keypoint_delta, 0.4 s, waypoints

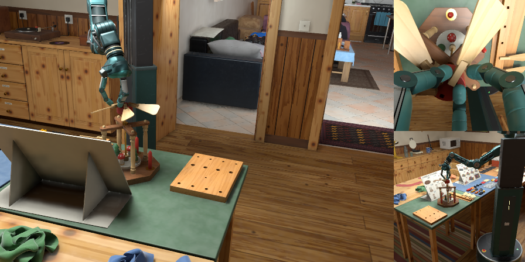R -258 444 1304, -3 100 -1, -68 -1 73, 22, tips 0 -19 152, 17 10 153, -17 10 152. Base. Camera 1502, 2 38 92, 100 -5 0

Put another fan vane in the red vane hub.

R492477507503501496497501503t500501500i500500500m499500500 B500500500
